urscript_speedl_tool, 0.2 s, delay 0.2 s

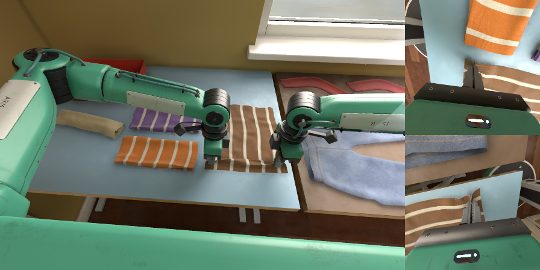R 236 549 290, -1 99 -13, -7 -13 -99, 2. L 29 549 300, -1 99 -13, 7 13 99, 2. Base. Head 4 54. Camera 573, 0 81 58, 100 0 0

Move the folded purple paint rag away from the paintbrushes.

speedl(in_tool([0.001, -0.003, 0.015, 0.11, -0.04, -0.01]), a=5) # right
rq_move(248) # right
speedl(in_tool([-0.003, 0.004, 0.010, -0.12, -0.04, 0.00]), a=5) # left
rq_move(248) # left
set_base([0.000, 0.000, 0.00])
set_head([0.00, 0.00])
